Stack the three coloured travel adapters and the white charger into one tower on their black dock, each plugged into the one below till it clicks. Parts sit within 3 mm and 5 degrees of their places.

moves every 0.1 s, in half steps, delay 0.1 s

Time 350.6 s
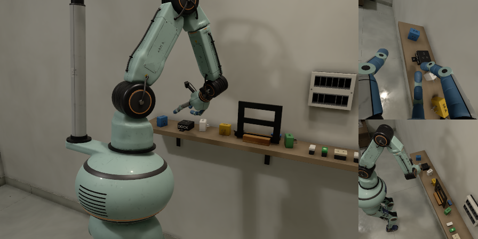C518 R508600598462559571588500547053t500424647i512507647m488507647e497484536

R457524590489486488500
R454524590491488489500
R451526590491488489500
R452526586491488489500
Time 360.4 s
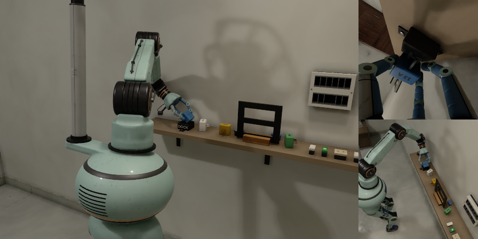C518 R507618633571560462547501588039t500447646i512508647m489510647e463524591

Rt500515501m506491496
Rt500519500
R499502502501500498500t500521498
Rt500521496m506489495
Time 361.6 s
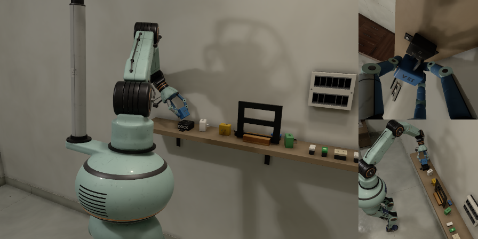C518 R499612634558575468548500588037t500454647i513507647m490516648e463515586

R418514522531508556500
R428526525531508553500
R441530526528508548500
R462528520521508534500
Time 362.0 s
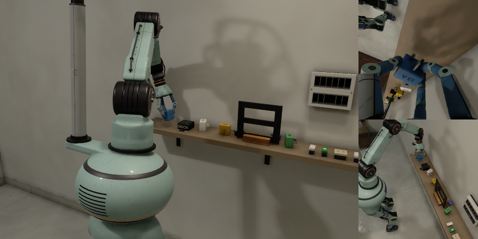C518 R480617639520597487554500584037t500454647i513507647m490516648e465504578

R475526513513506522500
R488518508508502512500
R496512502
hold
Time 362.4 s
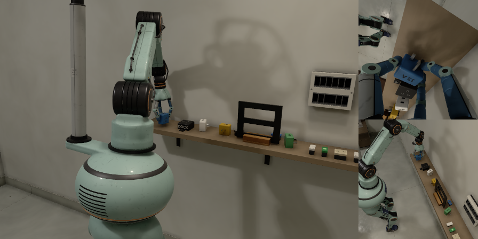C518 R476621641509599494556500583037t500454647i513507647m490516648e467504578

hold
hold
R500508500
R500514500
R500516500
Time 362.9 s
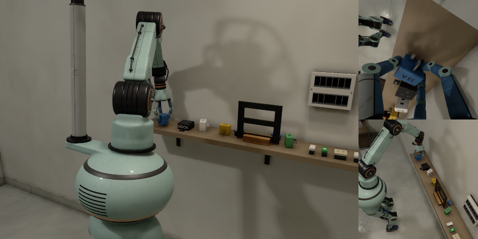C518 R476623641509599493556500583037t500454647i513507647m490516648e467505579

R500512500501500498500
R500510500
R500508500
hold
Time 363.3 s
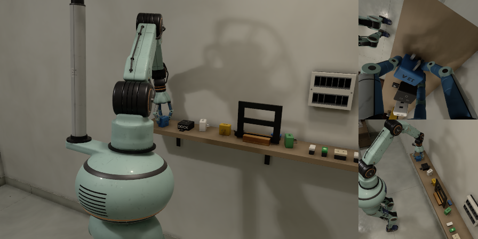C518 R476625641510599494556500583037t500454647i513507647m490516648e467506579

hold
Rt500481500i508504499m491505500
Rt500473497m492504499
Rt500473496i508505498m492505498
Rt500483497i507504501m493501500
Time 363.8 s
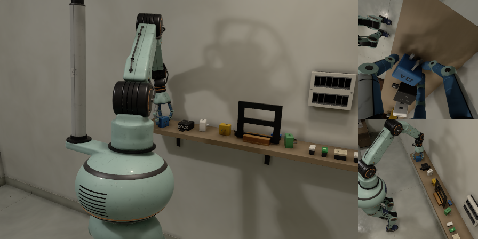C518 R476626641510599494556500583058t500434646i518510646m484519647e467506579

Rt500495501i504503501m495497500
Rt500502503m496495501
Rt500505502m498496500
Rt500504501m499497500
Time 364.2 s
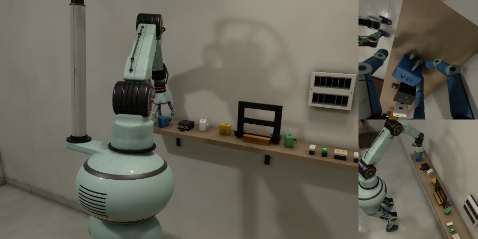C518 R476626641510599494556500583069t500427646i523513646m478516647e467506579

hold
hold
hold
R500492500
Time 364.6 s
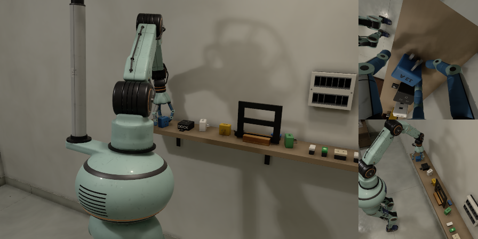C518 R476626641510599494556500583067t500429646i523513646m477514647e467506579

R502482501
R503466500500500503500
R504452498503502508500
R511450494510502522500
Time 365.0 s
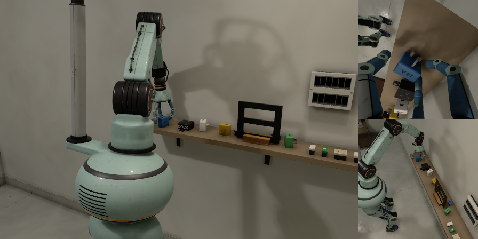C518 R476620641508600494556500583067t500429646i523513646m477514647e468502576

R519458487517502536500
R529472485523506544500
R536486483529508546500
R538496483533510542500
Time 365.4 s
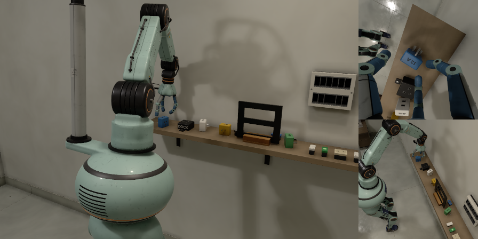C518 R480612639481598508558504581067t500429646i523513646m477514647e478496567

R537504485532510536500
R532508488528508529500
R525510492523508522500
R517506496515506513500
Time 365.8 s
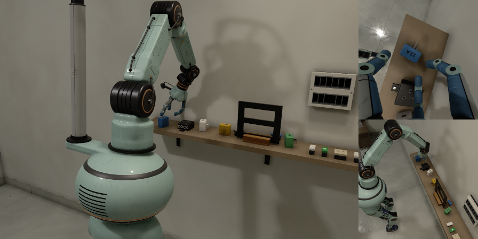C518 R487613636459586531563502578067t500429646i523513646m477514647e487496563

R510504498509504505500
hold
R500502500502500501500
hold
